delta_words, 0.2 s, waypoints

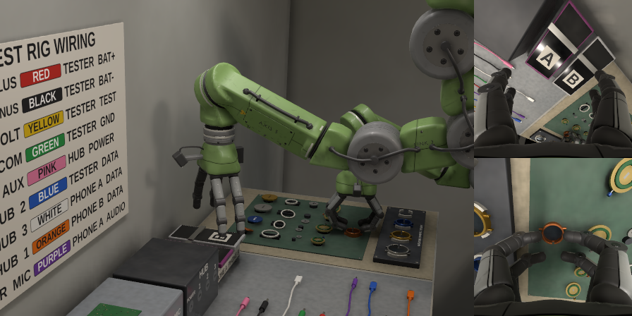R 285 600 1448, 0 100 0, -99 0 13, 28, tips 18 -22 131, 18 22 131, -18 19 131, -18 -19 130. L -27 479 1218, 0 100 1, -37 -1 93, 126, tips 18 74 147, 18 -74 147, -18 -74 147, -18 74 147. Base. Camera 1412, 1 29 96, 100 -2 0

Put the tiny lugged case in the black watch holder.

R up 2 close 15t500501498i500494497m500497497r500503498 L tipaway 0
